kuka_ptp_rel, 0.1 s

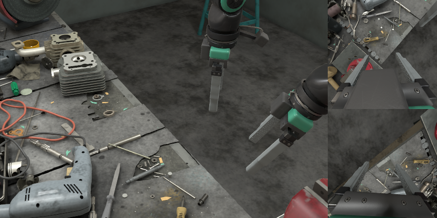R joints -34 42 13 0 -55 34, 335 23 191, 0 0 -100, 0 100 0, 80. L joints 0 -24 97 0 -44 0, 238 199 193, 48 0 -88, 0 -100 0, 80. Torso joints 601. Base. Camera 286 797 721, 17 -78 -60, -97 -23 1

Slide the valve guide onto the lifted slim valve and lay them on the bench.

R: PTP_REL {A1 -0.05, A2 0.50, A3 -1.26, A4 0.02, A5 0.71, A6 0.03}
L: PTP_REL {A1 -0.01, A2 -0.10, A3 0.04, A4 0.00, A5 0.03, A6 0.01}
SET_base({forward 19.5, left -16.9, turn_left 3.68})
